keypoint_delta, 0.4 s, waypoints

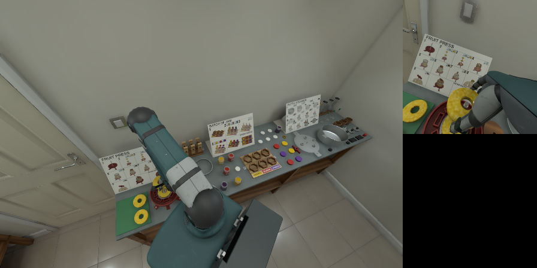R -254 889 390, -39 92 -8, -23 -1 97, 55, tips 17 -2 125, 15 91 126, 7 45 63. Base. Head -53 49. Camera 1125, 0 75 66, 100 0 0

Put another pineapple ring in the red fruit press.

R500570500496499514503499485t499515502i501485500m500500500 B500500500 E500500
